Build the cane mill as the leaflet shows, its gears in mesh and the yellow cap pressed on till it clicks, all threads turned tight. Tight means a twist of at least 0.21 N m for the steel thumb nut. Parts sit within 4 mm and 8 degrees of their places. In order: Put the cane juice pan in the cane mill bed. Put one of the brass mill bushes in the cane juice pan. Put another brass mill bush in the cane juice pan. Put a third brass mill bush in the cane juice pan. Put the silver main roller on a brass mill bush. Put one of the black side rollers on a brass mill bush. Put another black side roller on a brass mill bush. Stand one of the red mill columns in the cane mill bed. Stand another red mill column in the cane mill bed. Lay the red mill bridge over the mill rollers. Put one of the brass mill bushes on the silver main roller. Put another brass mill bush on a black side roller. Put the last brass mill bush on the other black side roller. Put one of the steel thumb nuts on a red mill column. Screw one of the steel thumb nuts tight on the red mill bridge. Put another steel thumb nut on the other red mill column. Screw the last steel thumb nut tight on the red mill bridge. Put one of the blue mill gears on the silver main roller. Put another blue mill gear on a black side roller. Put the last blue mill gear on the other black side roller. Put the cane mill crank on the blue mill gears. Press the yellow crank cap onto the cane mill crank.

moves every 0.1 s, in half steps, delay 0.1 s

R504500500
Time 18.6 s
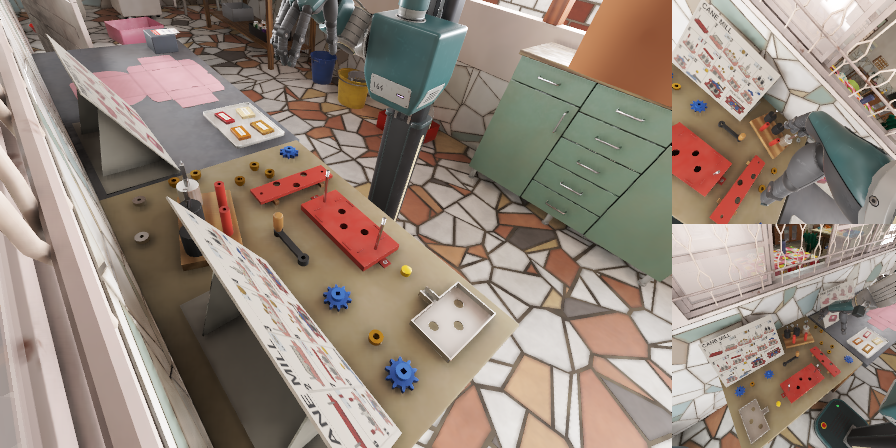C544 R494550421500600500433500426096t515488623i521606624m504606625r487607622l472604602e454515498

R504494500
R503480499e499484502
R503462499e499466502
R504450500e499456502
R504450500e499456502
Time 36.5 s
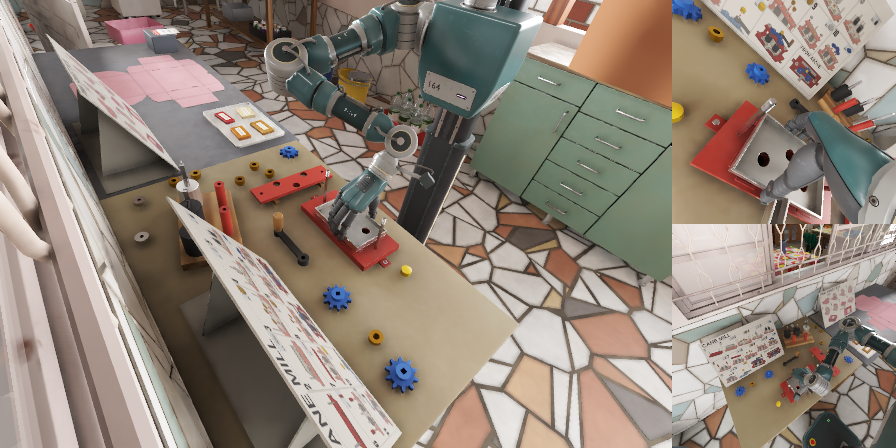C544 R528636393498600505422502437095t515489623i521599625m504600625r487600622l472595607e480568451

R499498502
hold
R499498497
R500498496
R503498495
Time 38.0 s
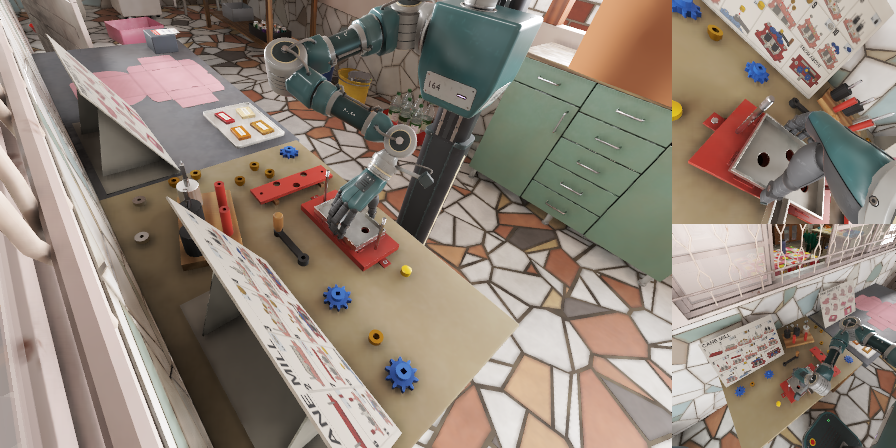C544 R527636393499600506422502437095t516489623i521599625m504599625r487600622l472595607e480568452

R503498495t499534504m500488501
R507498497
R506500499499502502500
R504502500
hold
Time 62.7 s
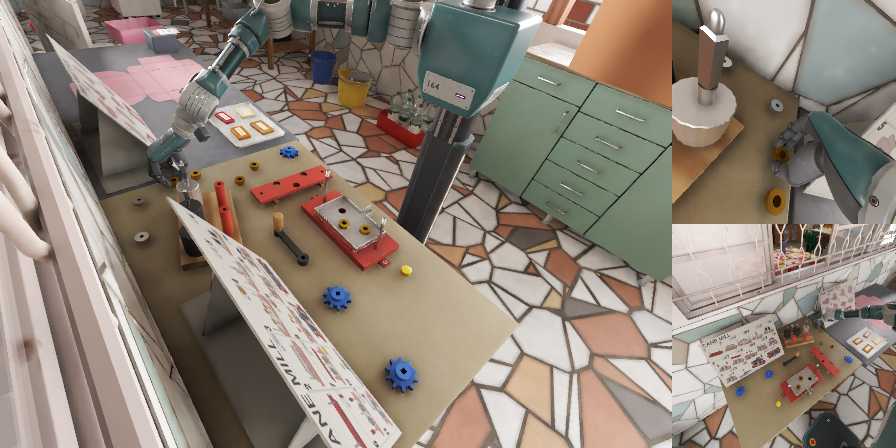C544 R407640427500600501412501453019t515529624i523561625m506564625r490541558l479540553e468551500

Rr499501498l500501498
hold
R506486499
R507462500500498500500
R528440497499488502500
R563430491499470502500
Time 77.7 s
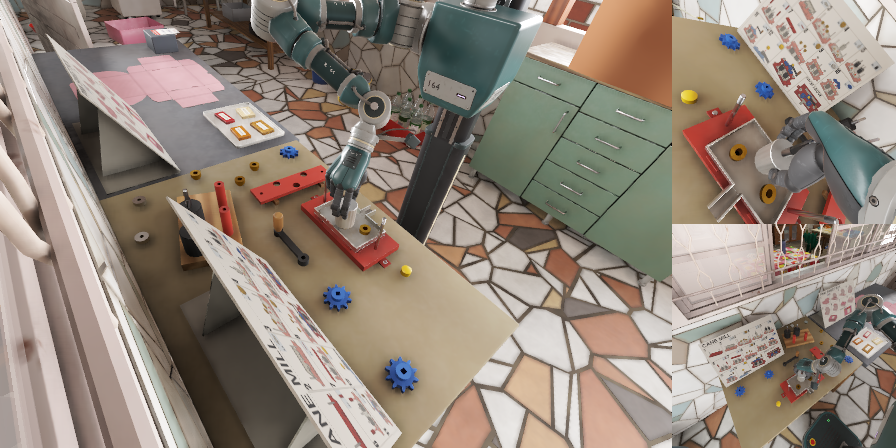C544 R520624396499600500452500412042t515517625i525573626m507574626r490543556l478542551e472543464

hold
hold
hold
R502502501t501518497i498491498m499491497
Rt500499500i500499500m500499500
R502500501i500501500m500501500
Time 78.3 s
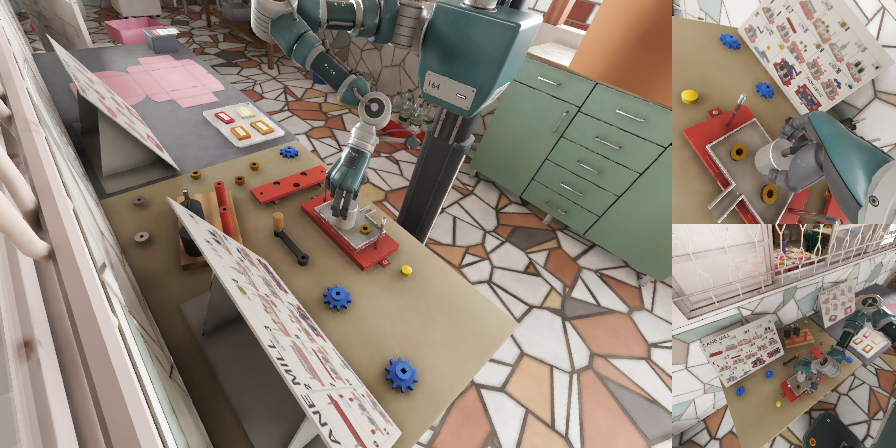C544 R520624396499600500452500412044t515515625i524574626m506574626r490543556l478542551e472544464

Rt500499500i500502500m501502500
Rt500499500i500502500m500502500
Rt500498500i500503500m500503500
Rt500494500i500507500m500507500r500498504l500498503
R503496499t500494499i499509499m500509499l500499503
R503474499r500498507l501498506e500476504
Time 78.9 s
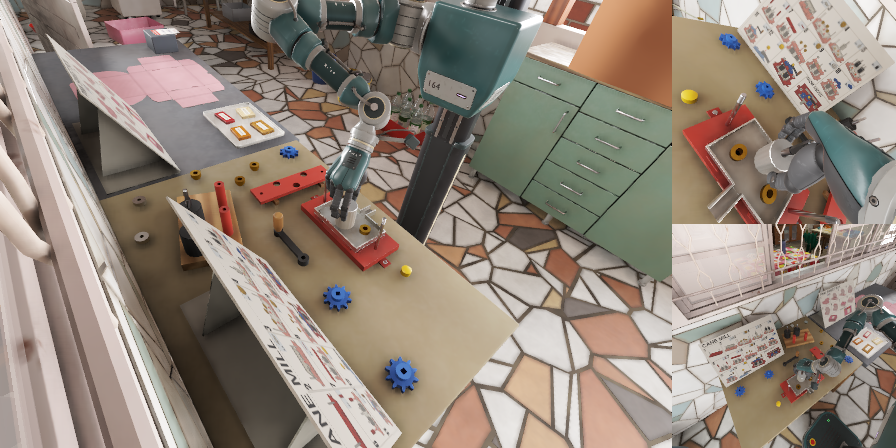C544 R520624396499600500452500412058t515509625i524582626m507582626r490542559l478541553e472543465

R496446500t500499500r500500504l500500504e500458514
R463426498500504500500i500501500r500500504l500500503e492446545
R428426494502506501500l500500502e490446567
R397444490500508500500r500500502e488464581
R382470488500508500500r500500502e490486574
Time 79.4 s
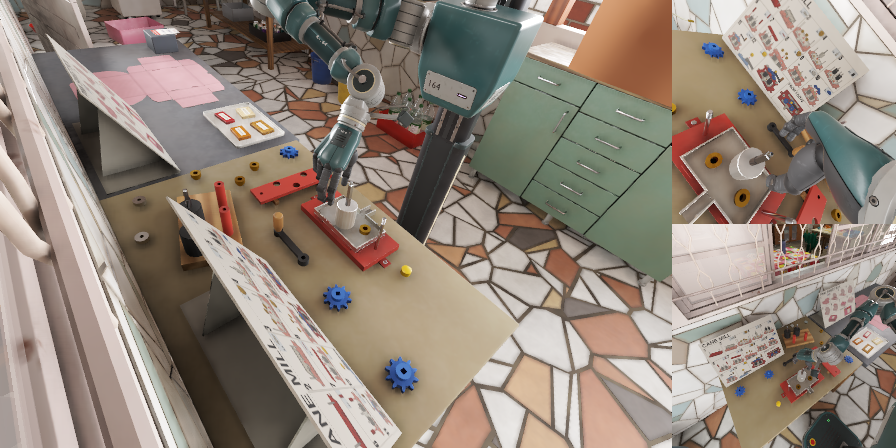C544 R507609394499600500449500414063t515508625i524585625m507586625r490541564l478540558e470532476

R373486487500510500500l501500501e491496566
R374492485500510500500r500499501e495502549
R376494486500510500500l500499501e496502540
R374494488499510502500l500499501e497504527
R374494488497510501500e498506518
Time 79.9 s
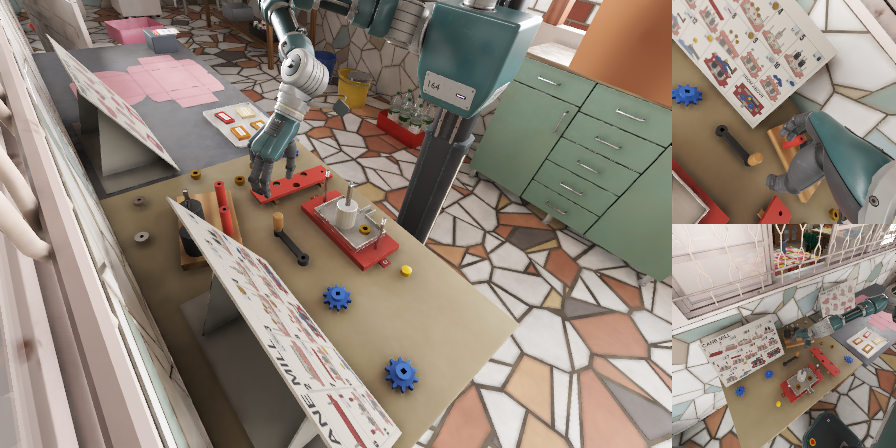C544 R473606391500600501442500419063t515508625i524585625m507586625r490540566l478539559e469532488

R374494488497512501500e498508506
R374494488500512500500e499508494
R377498487500510500500e499512483
R389520488499508502500e499520473
R404542490499508502500
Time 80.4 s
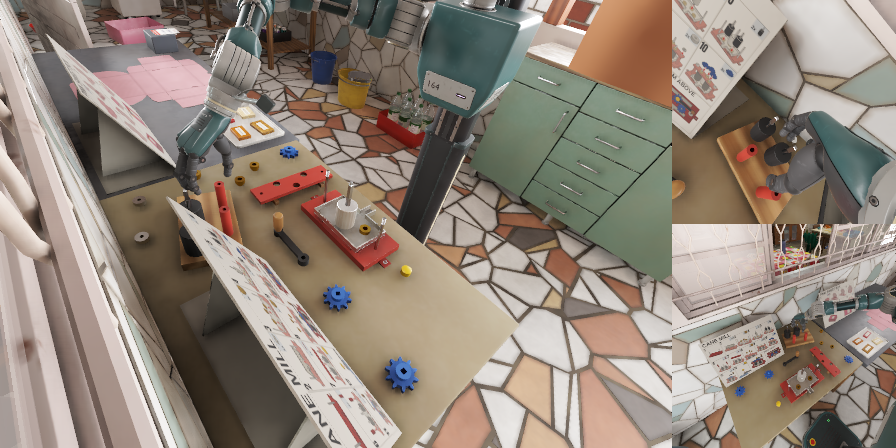C544 R441607388501600500435501424063t515508625i524585625m507586625r490540566l479539560e469534486

R442560494499506502500
R475564498
R498542499
R503514499
hold
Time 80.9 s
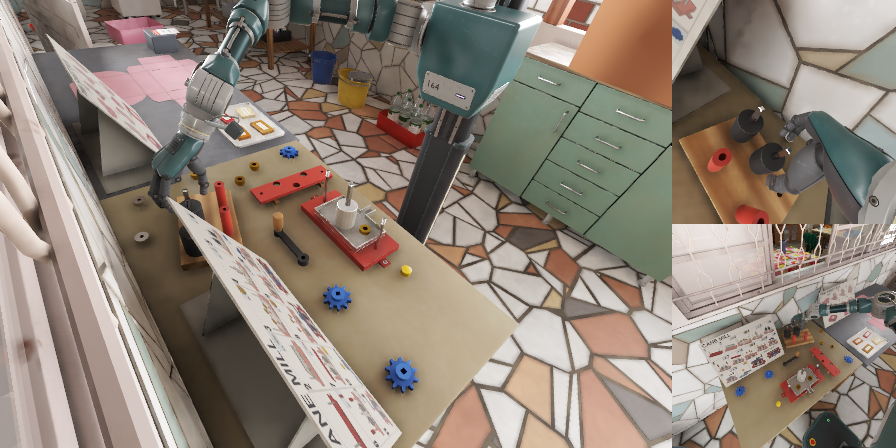C544 R432619387500600500433500426063t515508625i524585625m507586625r490540566l479539560e468541481

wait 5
R504498500
hold
R504498500
hold
R504508500t500504500i500494500m500495500
R503528499502500501500
R503542499t500504500i500495500m500495500
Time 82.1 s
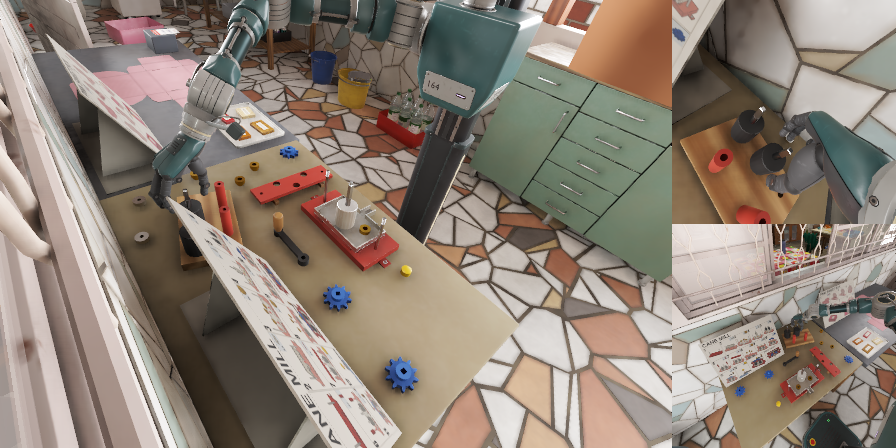C544 R432620387500600500433500426058t515510625i524582625m507583625r490540566l479539560e468542481

R503544499t500504500i500495500m500495500e502516482
R504530500t500504500i500495500m500495500e501510487
R504514500t500504500i500495500m500495500e501506491
Rt500504500i500495500m500495500e499510497
Rt500504500i500501500m499500500
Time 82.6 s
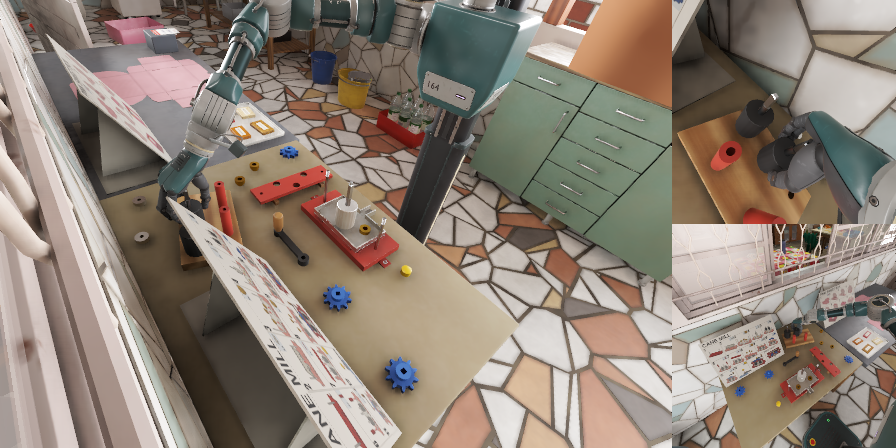C544 R432628387500600501433500426046t515515625i524576625m507576625r490540566l479539560e468545478

Rt500511498i499495499m499495498r500500499l500500499
Rt501523495i498489498m499489497r500500497l501500497
Rt503532491i498483496m500484495
Rr500500497l501501497
Rt503532491i498482496m500483495r500500497l501500497
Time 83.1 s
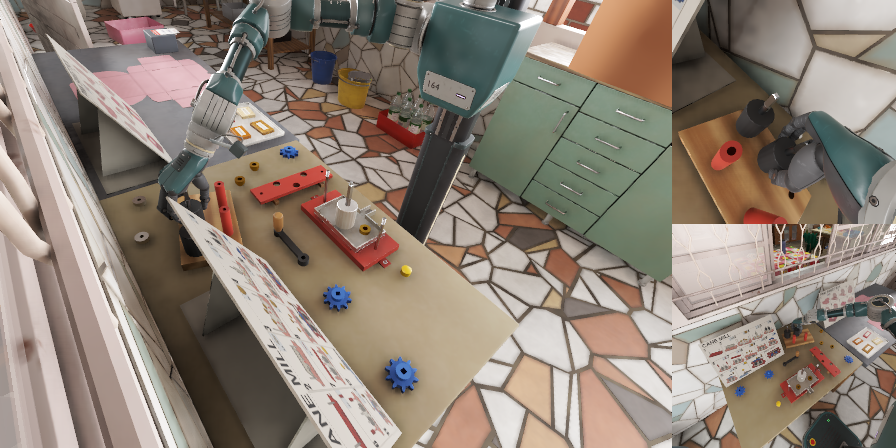C544 R432628387500600501433500426042t515518624i524575625m506575625r490540563l479539557e468545479

Rl500500498
Rr500500497l500500498
hold
Rr499500497l500501498
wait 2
R502478501r500501499l500501499
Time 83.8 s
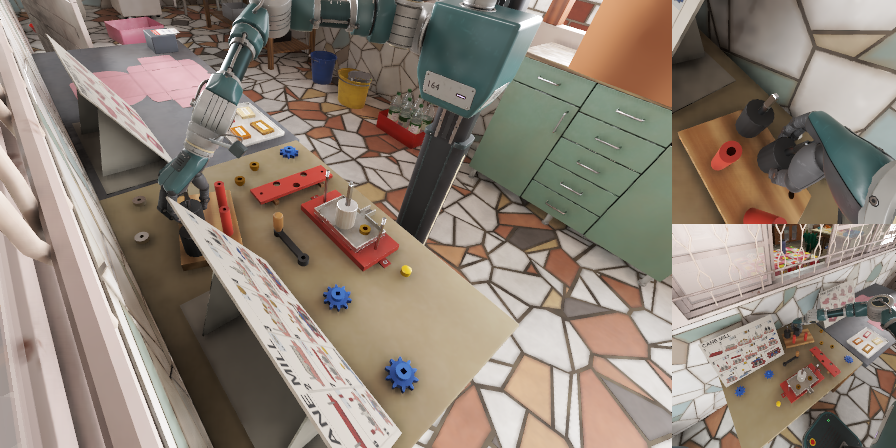C544 R432628387500600501433500426042t515518624i524574625m506575625r490540558l479540553e468545479

R502454501
R503420499
R506394499t502533490r500501499l500501499e502452516
R507370500
R508362498
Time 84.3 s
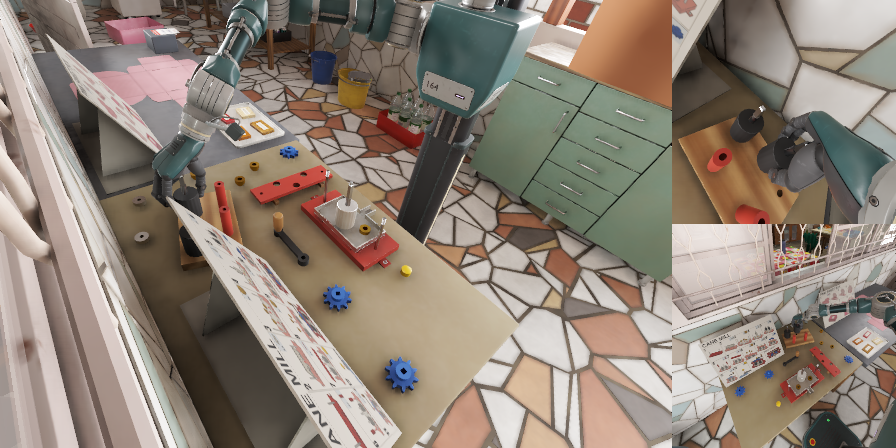C544 R432614387500600501433500426042t515517624i524574625m506575625r490541557l478542551e469536483

R526366500500496500500r500502499
R550382504502492501500e509450520
R585410505500486500500e508458524
R613442506500482500500e506470523
R629472507500478500500e503486521
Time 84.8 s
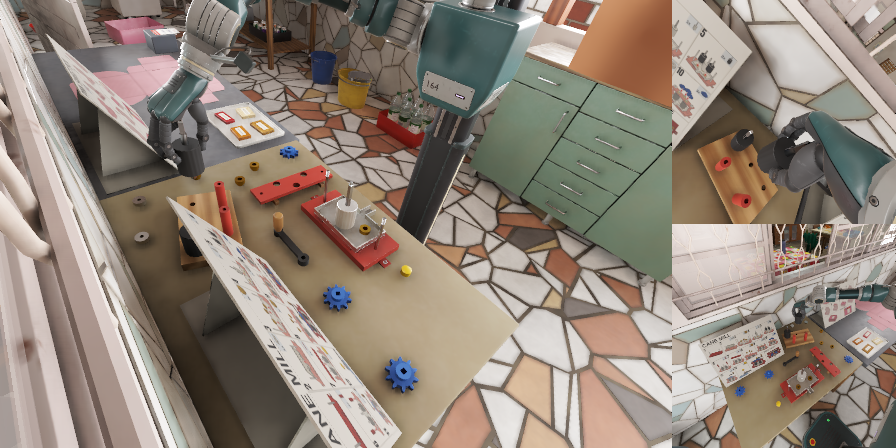C544 R444586388499600500438500422042t515518624i524574625m506575625r490543556l478542551e470525490

R632486507500478500500e503488514
R633494508501478498500e503490507
R633494508501478498500e504488498
R633494508500478500500e504488491
R633494508500478500500e505486482
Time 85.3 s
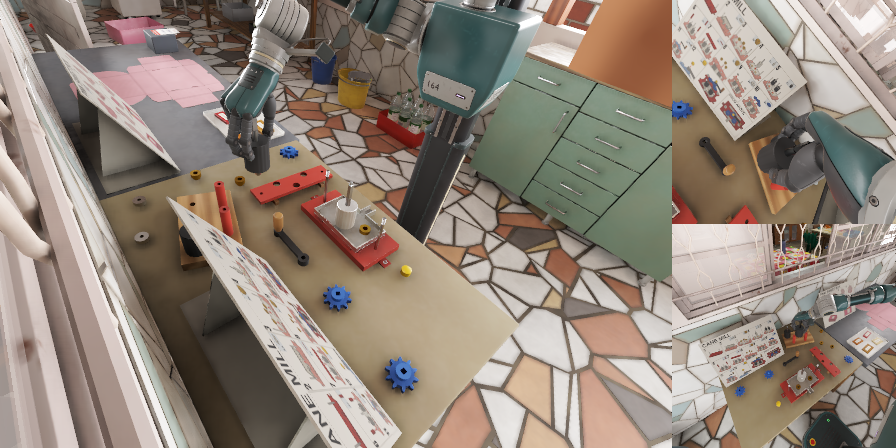C544 R478584390499600500454500411042t515518624i524574625m506575625r490543556l478542551e471522492

R633496508501476498500e507486471
R633496508501476498500e508482465
R633494508500478500500e511478457
R630496508500478500500e515478448
R623514508500480500500e514490438
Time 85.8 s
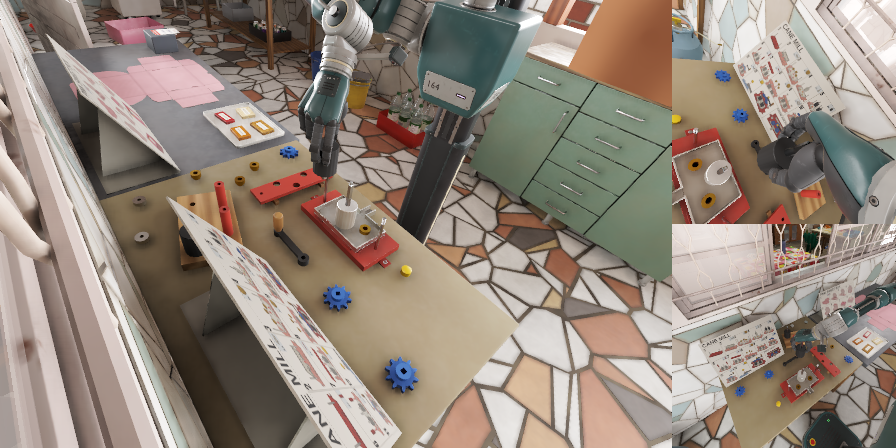C544 R512584391499600500473500404042t515518624i524574625m506575625r490543556l478542551e474517481

R610536507501482498500e510506433
R582566506501486498500e506532432
R551588502501490498500e500552441
R525600502e493570455
R512598500e494574465
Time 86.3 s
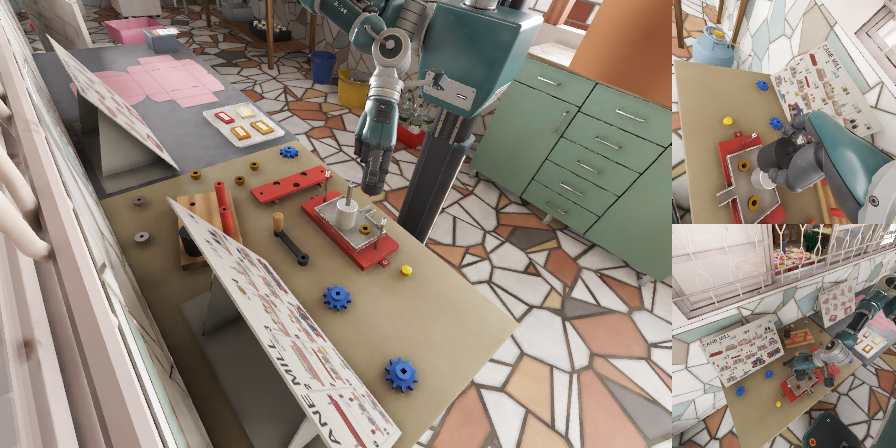C544 R533600392500600501486501401042t515518624i524574625m506575625r490543556l478542551e475526465

R506586502e494566477
R503566502e498550484
R503534502e500524493
R503508502
hold
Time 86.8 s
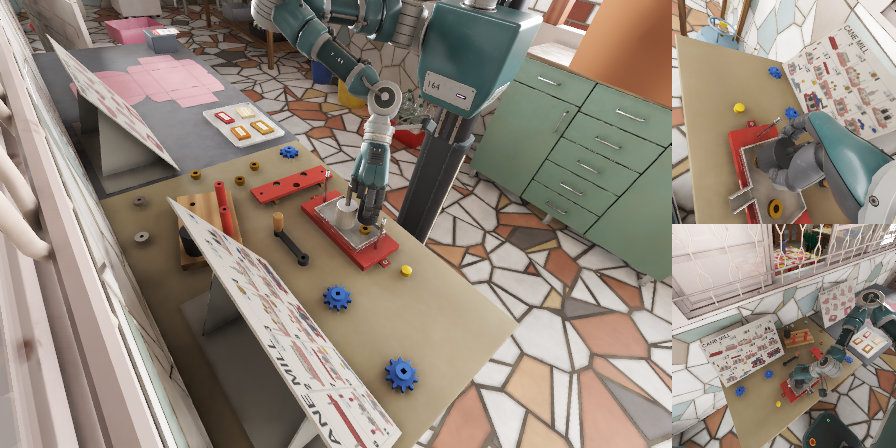C544 R534618392500600500486500401042t515518624i524574625m506575625r490543556l478542551e474537460

hold
R504498498499500502500
R505502496
R506506499501500503500
R503508499
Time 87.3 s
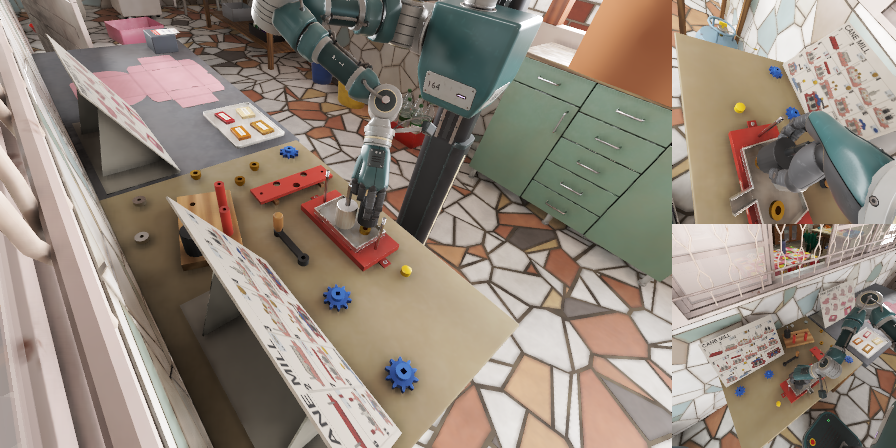C544 R534620392499600500486500401042t515518624i524574625m506575625r490543556l478542551e474538459

R503508499
R503506499
hold
R503496502
hold
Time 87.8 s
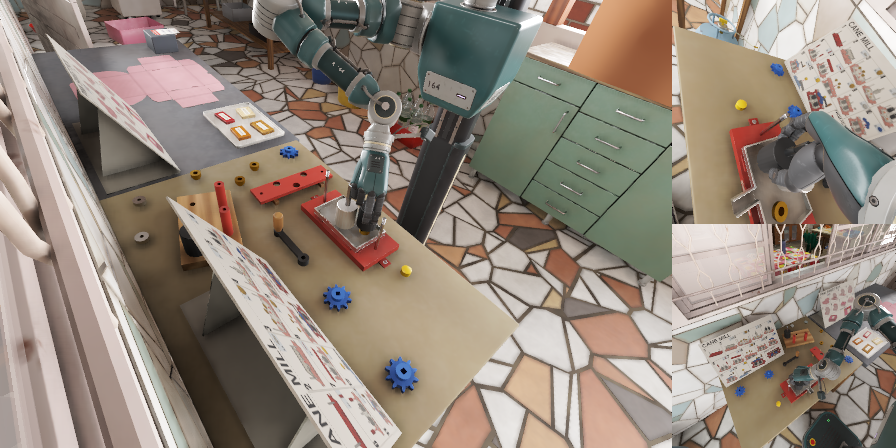C544 R534622392499600500486500401042t515518624i524574625m506575625r490543556l478542551e474540459

hold
R503494499
R503496499
R503506499
R504514500
R504510500
hold
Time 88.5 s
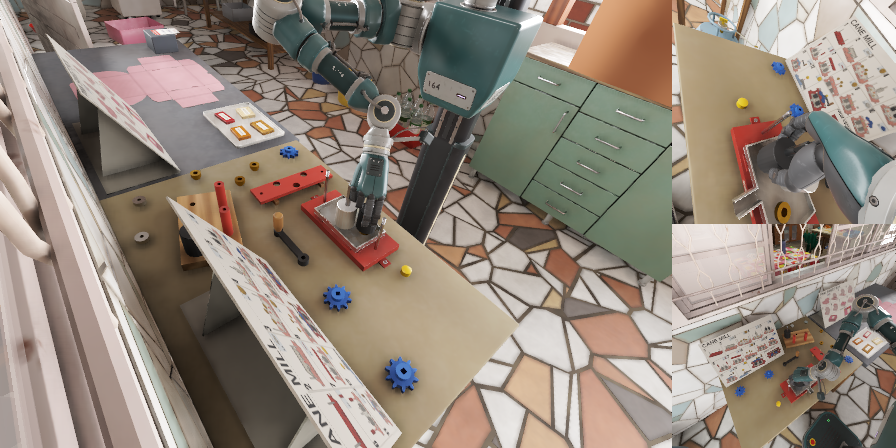C544 R534625392499600501486500401042t515518624i524574625m506575625r490543556l478542551e474543458

R502494501
hold
R502500501t501525494i499487497m500487496
R503502499t500509499i500496499m500496499
R503500499t500499500i500501500m500501500
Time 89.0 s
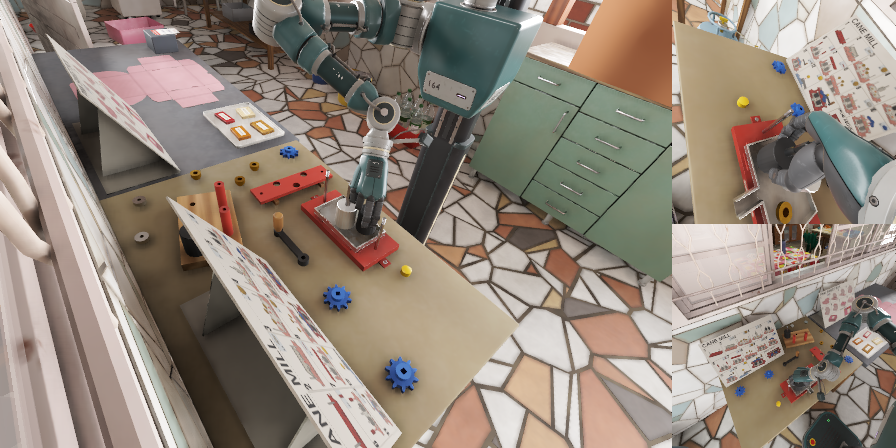C544 R534626392499600500486500401043t515517625i524574625m506575625r490543556l478542551e474543458

Rt500499500
Rt500499500i499502500m500502500
Rt500499500i500503500m500502500
Rt500495500i500506500m500506500r500499501l500499501
Rt501491499i500509500m500509500r500499502l500500503
R502498501t500493500i500506500m500507500r500498506l500499504
R503478502t500497500r500499504l501497504e501476503
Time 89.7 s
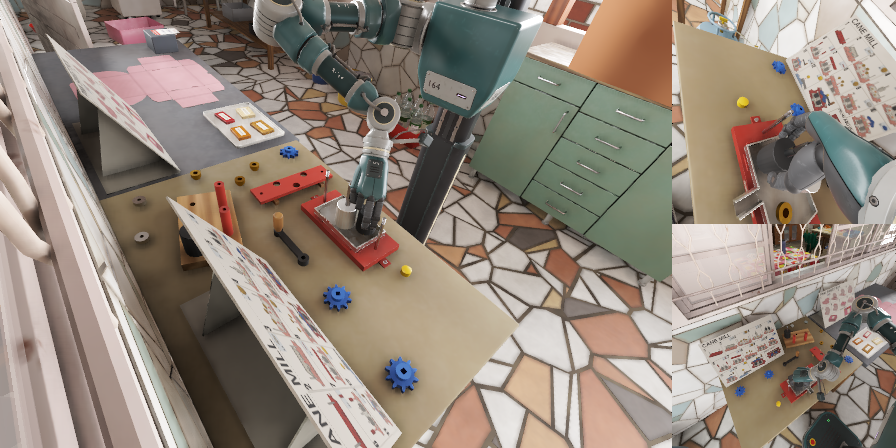C544 R534625392498600500486500401060t515508624i524583625m506584626r490542557l478541553e474543458

R504452500t500501500i500501500r500497504l501498505
R504420500r500499505l500500503
R500400500l500500503e500424529
R479394496e501416546
R454404490500502500500e496432562
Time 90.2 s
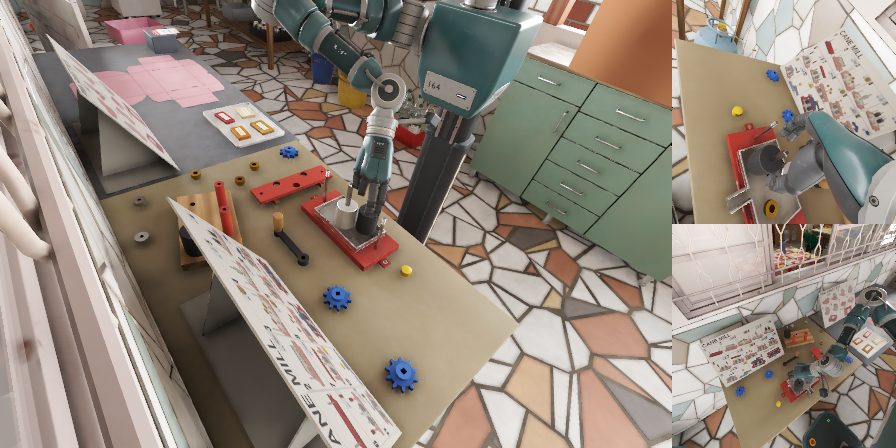C544 R533608392498600500486500401062t515508624i524585625m506586626r490540565l478539559e475527464

R420438479500506500500r500500501e490462567
R398476474500508500500e487492561
R385506471500510500500e485512550
R385518471500510500500e487522535
R387524472500510500500e489524524
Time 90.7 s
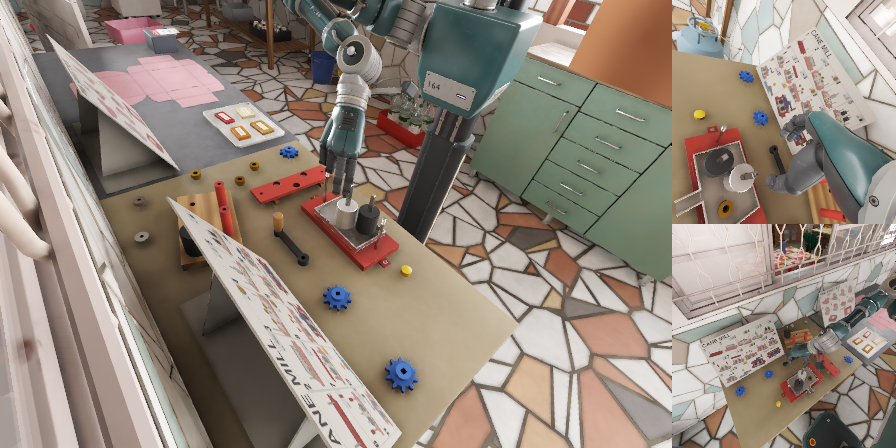C544 R509599386499600500480500402062t515508624i524585625m506586626r490540566l478539559e472524478

R387526472500508500500e492522516
R387526472500508500500e493520510
R387526472497510501500e496522500
R387524472497510501500
R387524472499510502500
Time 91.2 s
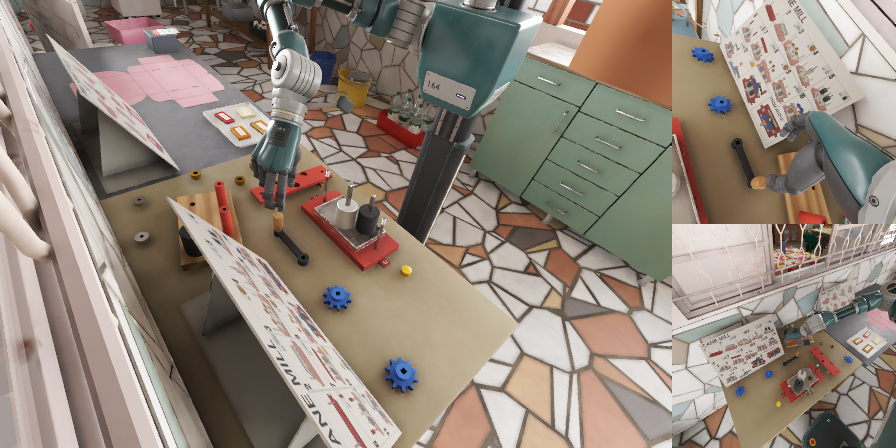C544 R479606379500600500472500404062t515508624i524585625m506586626r490540566l478539559e470530479

R387524472500510500500
R387524472499510502500
R389526473499508502500e501540465
R398530474499508502500e505542463
R420534479497506501500e505544463
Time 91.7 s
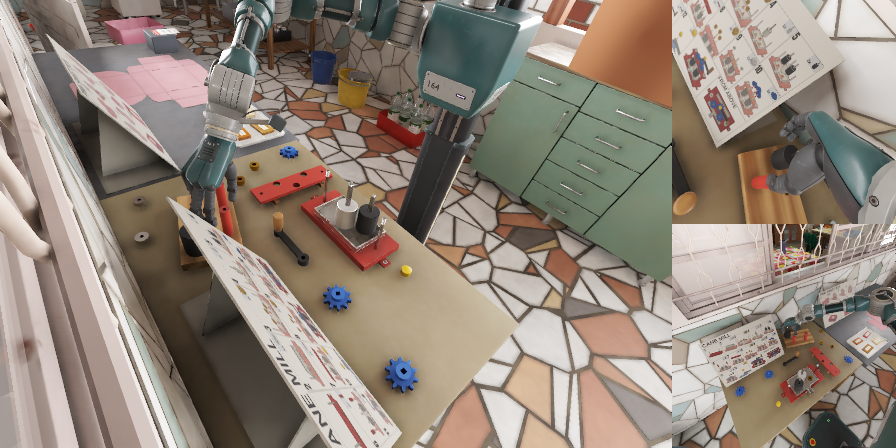C544 R449613372500600501465501406062t515508624i524585625m506586626r490540566l478539559e470539471

R449536486499504502500
R478522493499502502500
hold
R503498502
hold
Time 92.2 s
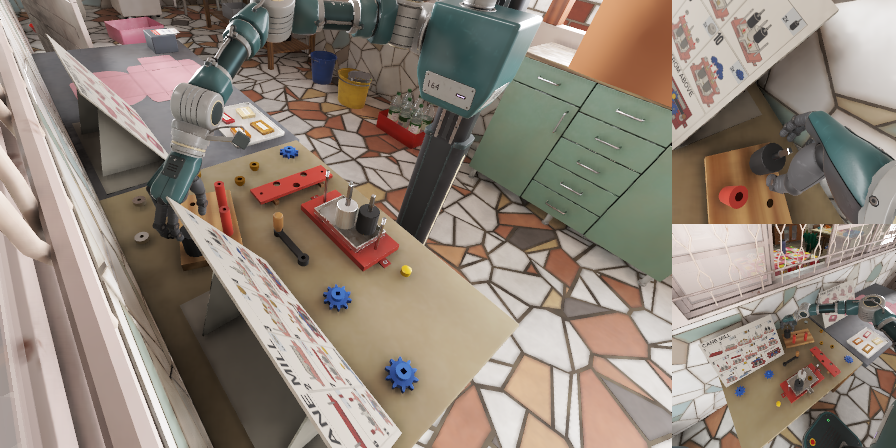C544 R439619370500600500462500407062t515508624i524585625m506586626r490540566l478539559e471544468

R504504500t500503500i500497500m500497500
R506520499502502501500t500506500i500495500m500495500
R504536498i500495500m500495500
R503544499t500505500i500495500m500495500
R503538499t500504500i500495500m500495500
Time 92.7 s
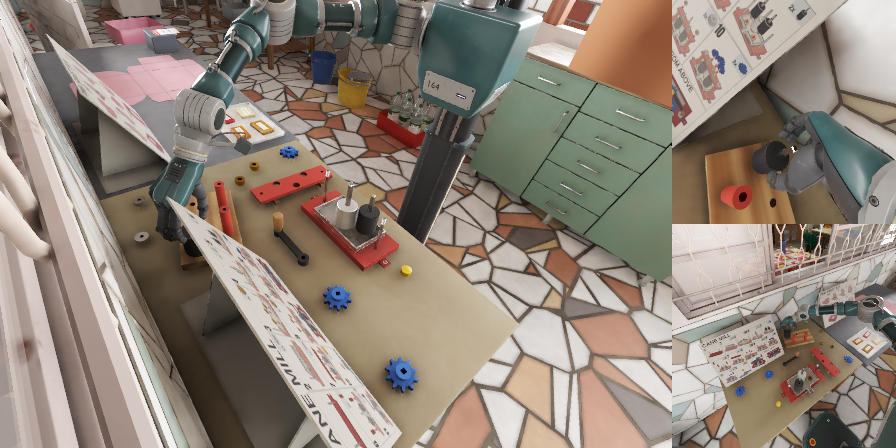C544 R439624370500600501462501408052t515513624i524580625m506581626r490540566l478539559e471547466

R504524500t500504500i500495500m500495500
Rt500499500i500495500m501494500
Ri500499500m501495500
Rt500506500i500498500m500497499
Rt501520497i499492499m499493497r500501498l501500498
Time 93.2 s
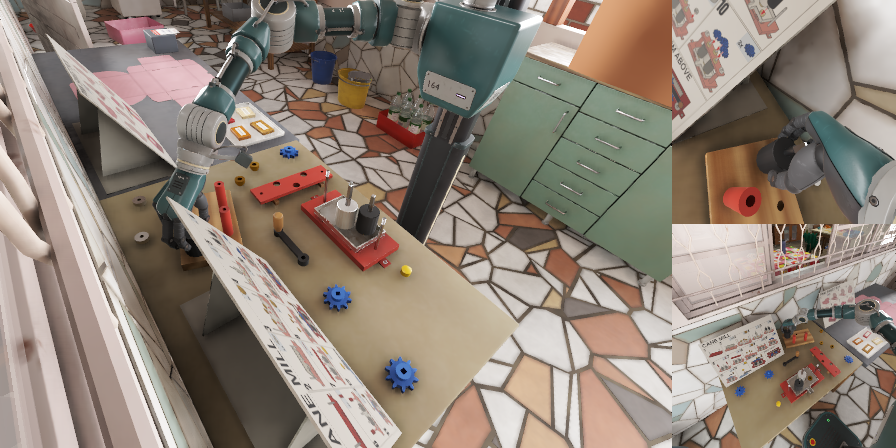C544 R439629369500600501462500408045t515515624i524575625m506575626r490540566l478539559e472549465

Rt502531492i499486497m499487495r500500497
R503498502t503533491i498484497m500485495l501501497
Rt503533491i498482496m500483495r500500497
Rr500500497l501500498
Rr500500497l500500498
Rt503533490r500500497l500500498
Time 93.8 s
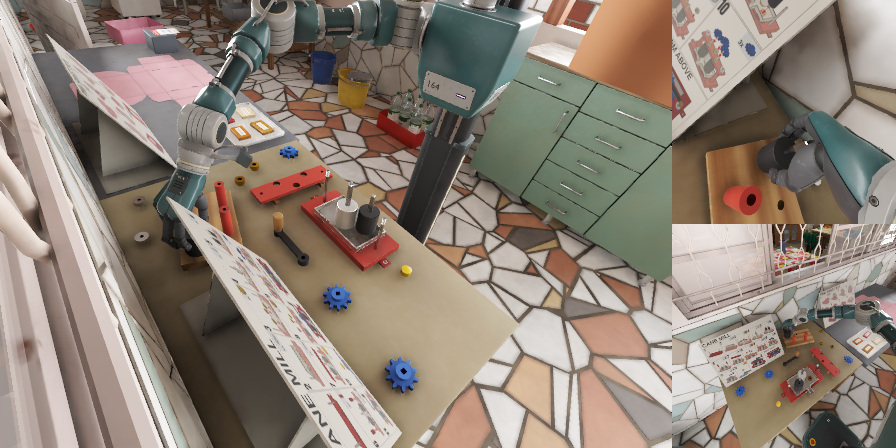C544 R439629370500600501462500408042t515517624i524574625m506574625r491540561l479540555e471549465

hold
Rr500501497l500501498
hold
R504488500
R504470500r499501499l500501498
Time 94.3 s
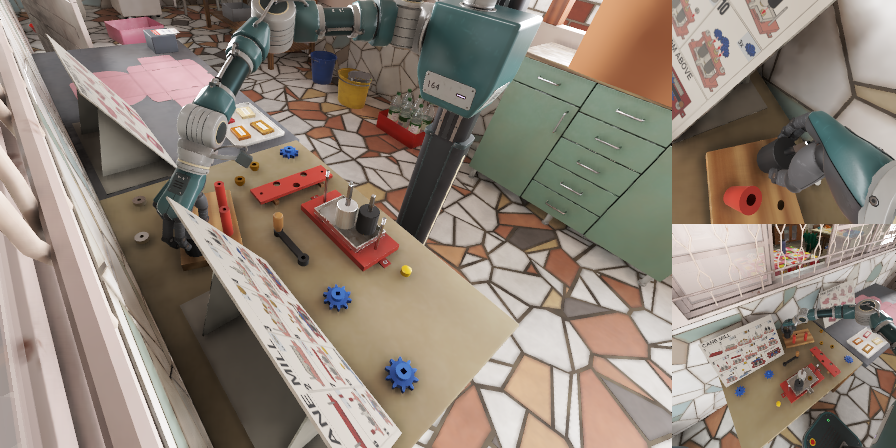C544 R439628370500600501462501408042t515518624i524575625m506575625r491541558l479541552e471549466

R504444500
R506414502e498454511
R522394507500508500500r500501499
R546390520500522500500
R569406533500534500500e499432542
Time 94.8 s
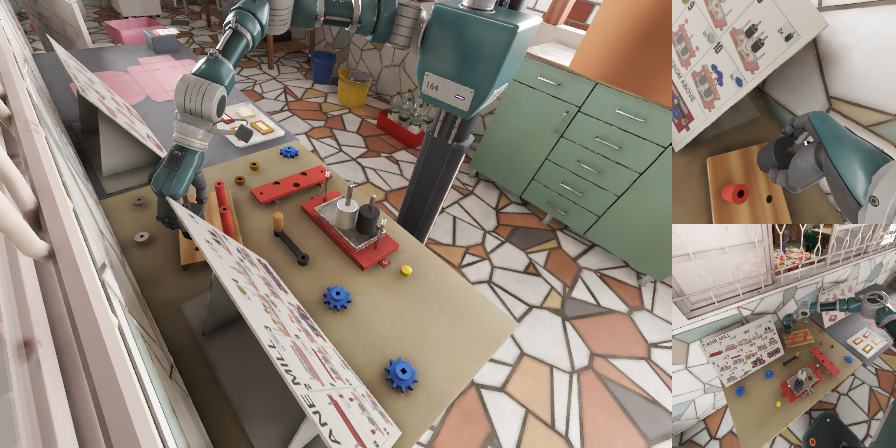C544 R443610371500600501455501411042t515518624i524575625m506575626r490542556l478542551e471535471

R587434542500544500500e499454538
R597456546500550500500e503464525
R604468549500554500500e506466509
R611472553501554498500e509466497
R613474554503550499500e511470486
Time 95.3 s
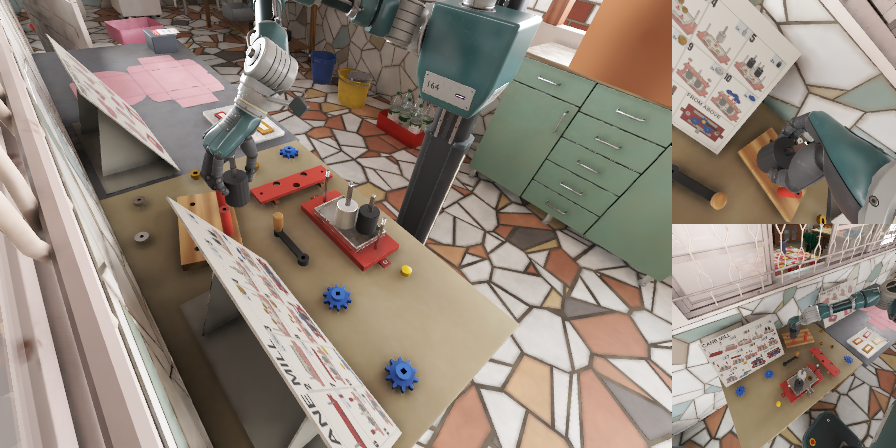C544 R467599384500600500421500438042t515518624i524575625m506575626r490542556l478542551e472524478

R613474554502542501500e513472480
R612476556502534501500e515470477
R612476556503528499500e516472472
R610476555503522499500e518474469
R611478553503516499500e517478466
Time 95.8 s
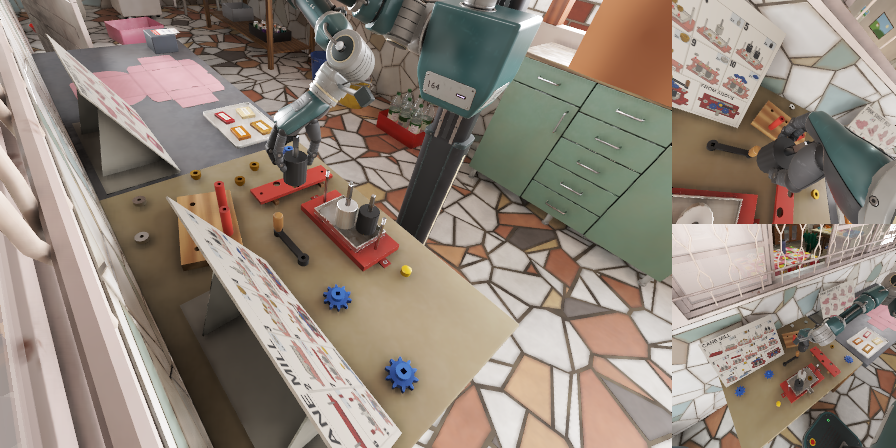C544 R495593397499600499407499464042t515518624i524575625m506575626r490542556l478542551e475517472

R610484555503512499500e523478458
R603504550503510499500e525484447
R585540541503508499500e521512435
R561574527503506499500e513540432
R535592516e506558439
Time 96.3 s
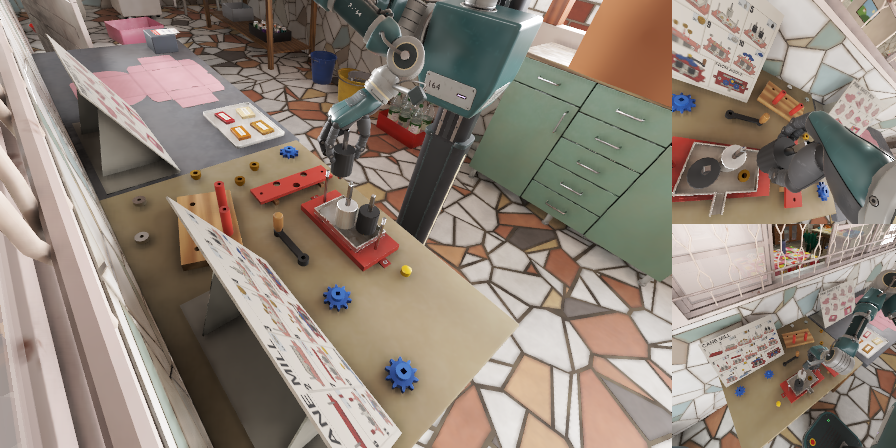C544 R518600408499600500404499472042t515518624i524574625m506574626r490542556l478542551e481517457

R518588509501502498500e503560454
R508574505e501552469
R505552503e504538479
R504524500e501520491
Re500504500
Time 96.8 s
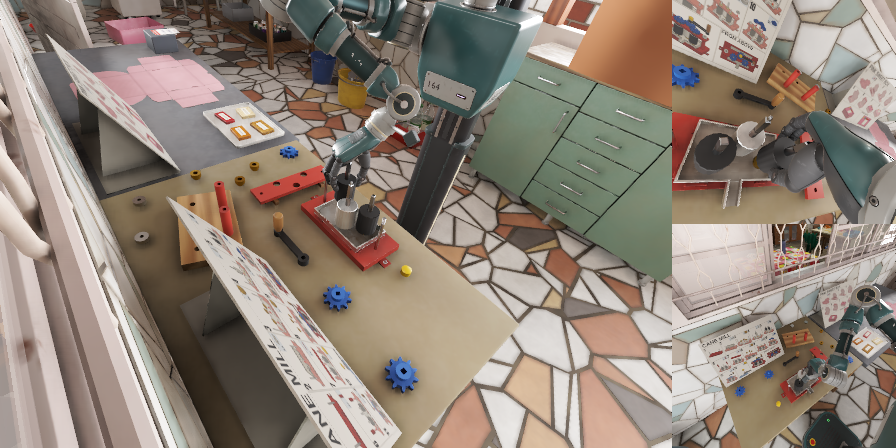C544 R520618410500600500404500473042t515518624i524574625m506574626r490542556l478542551e481529448

hold
hold
hold
R503498499501498503500
R504504498502498504500
R504508498
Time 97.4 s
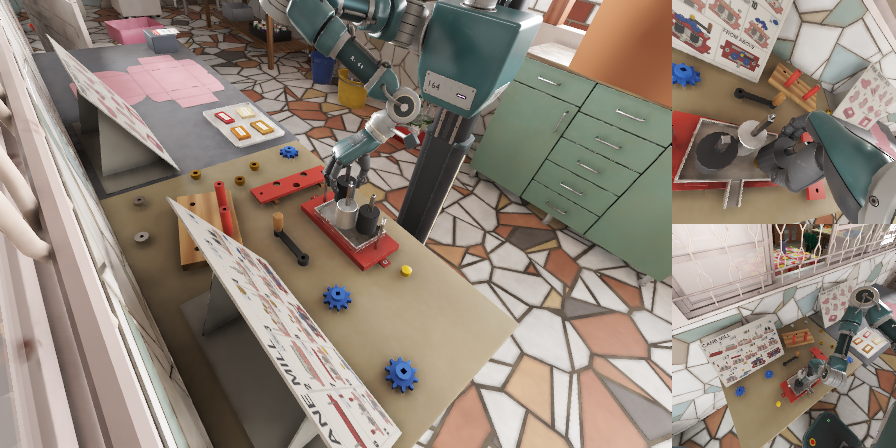C544 R520619409498600501404499472042t515518624i524574625m506574626r490542556l478542551e482530447

R504510498501500503500
R503508499
R503506502
hold
R503496499
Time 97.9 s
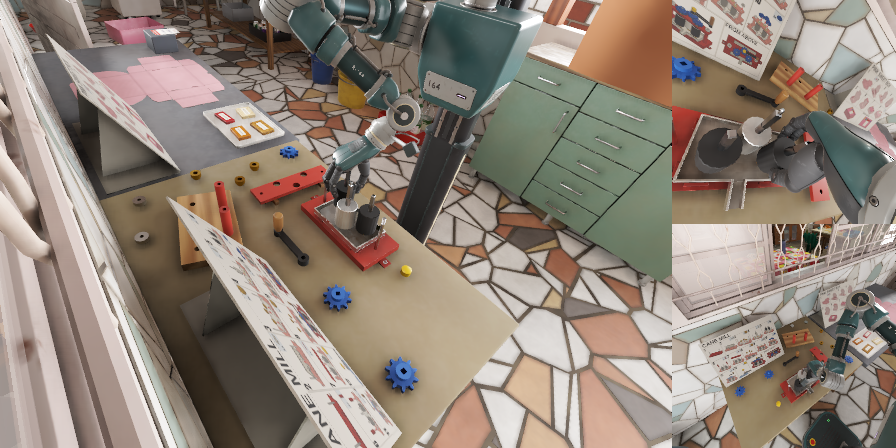C544 R520622409497600501404498472042t515518624i524574625m506574626r490542556l478542551e482532446

R503494499
hold
hold
R503504499
R503514499
R503512502
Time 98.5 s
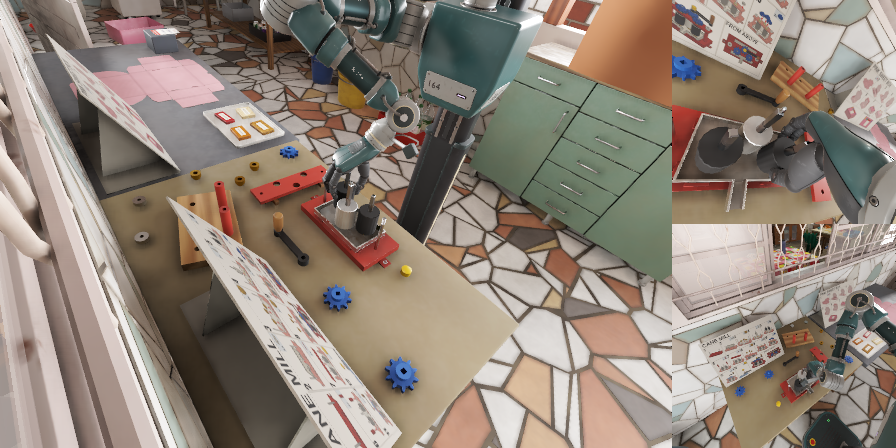C544 R520625409497600501404498472042t515518624i524574625m506574626r490542556l478542551e482534445

hold
hold
hold
R503500499t502525494i499487497m500487496
R503502499t500509499i499495499m500496499
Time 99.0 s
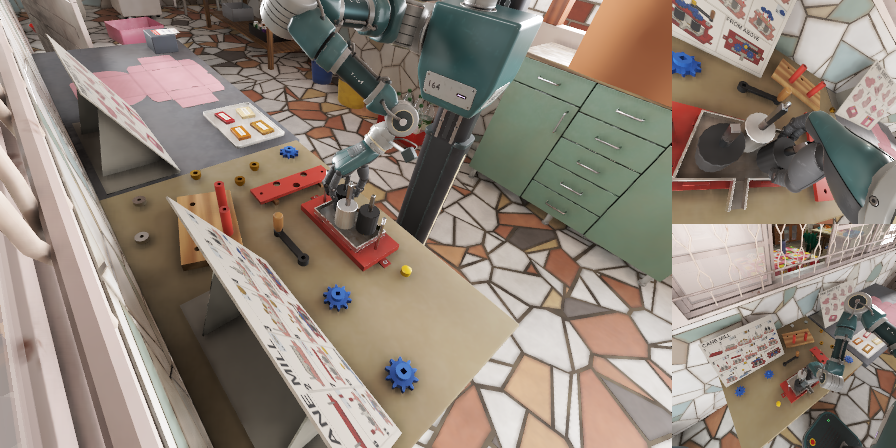C544 R520626409497600501404498472042t515518624i524575625m506575626r490542556l478542551e482535445

R503502499t500499500i500501500m500501500
Rt500499500i500501500m500501500
Rt500498500i500502500m500502500
Rt501498500i500502500m500502500
Rt501495500i500505500m500505500r500499501l500499501
R502496501t500495500i500505500m500506500r500497503e503488499
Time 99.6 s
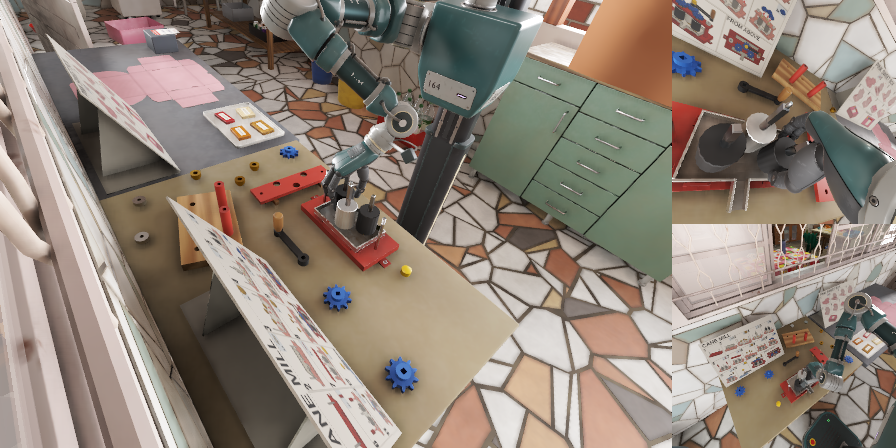C544 R520626409497600501404498472050t516513624i524579626m506579626r490542556l478541551e482535445

R502476501t500497500m500503500r500499506l500499504e500476507
R504450500t499500500r500499505l500499504e496464517
R504420500t500501500l501499506e496446528
R500398500r500500502e494430542
R481394492500494500500t500501500r500500502l501499504e489426564
